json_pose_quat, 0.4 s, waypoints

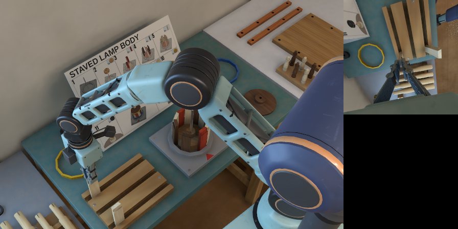R 480 296 929, 0 0 -100, -100 -8 0, 9. Base. Camera -162 518 2028, 48 -39 -78, -62 -78 1
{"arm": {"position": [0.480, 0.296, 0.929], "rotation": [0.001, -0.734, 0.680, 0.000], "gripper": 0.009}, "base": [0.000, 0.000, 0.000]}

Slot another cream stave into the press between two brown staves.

{"arm": {"position": [0.478, 0.277, 0.959], "rotation": [0.001, -0.692, 0.722, 0.002], "gripper": 0.000}}
